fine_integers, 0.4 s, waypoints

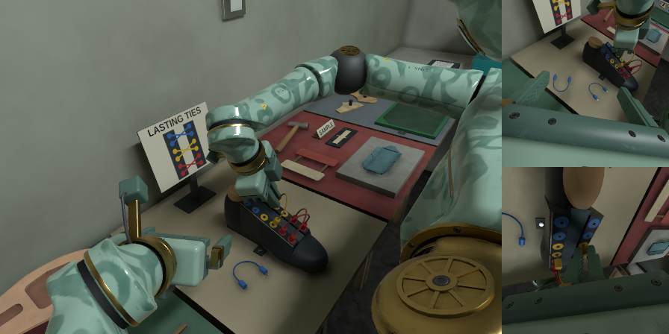R 443 -3 111, -14 -41 -90, 42 -85 31, 9. L 434 230 191, 43 -73 -54, -86 -51 0, 110. Base. Camera 127 432 549, 55 -63 -55, -77 -64 -3
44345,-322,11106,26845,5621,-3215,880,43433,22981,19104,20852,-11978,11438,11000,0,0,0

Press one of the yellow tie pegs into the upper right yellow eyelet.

44931,-388,9240,26891,5671,-3162,47,43522,22981,19046,20855,-11968,11417,11000,19,17,0
